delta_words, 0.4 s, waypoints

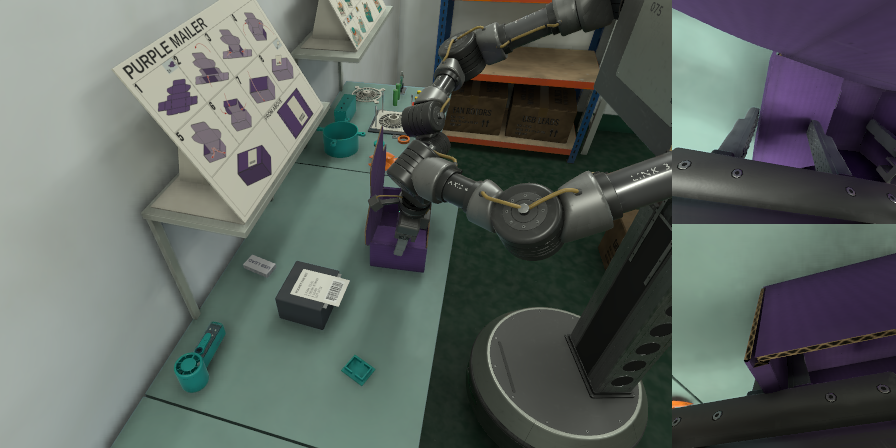R 158 821 941, -23 97 5, -22 0 -98, 9. L 116 758 755, -14 98 17, 22 -13 97, 57. Base. Camera 841, -4 68 73, 100 5 0

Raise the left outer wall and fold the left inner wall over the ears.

R down 8 away 1 tipleft 1 close 9 L left 2 down 41 near 5 tipnear 7 tipleft 4 close 3 B500500500
